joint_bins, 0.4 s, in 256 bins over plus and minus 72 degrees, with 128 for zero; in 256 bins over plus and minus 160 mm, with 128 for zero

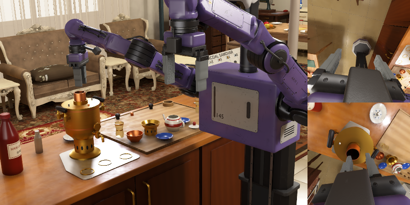R joints 121 -2 -95 86 101 -121 9, 357 -595 1242, 0 0 -100, -82 -57 0, 38. L joints 139 -3 20 23 58 -159 81, 560 171 1409, 0 0 -100, 0 -100 0, 94. Torso joints 825. Base. Camera 1333 890 1684, -65 -70 -29, -73 69 -3

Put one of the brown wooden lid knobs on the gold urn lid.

124 145 119 132 129 133 116 103 128 128 128 129 127 129 127 255 128 128 128 128
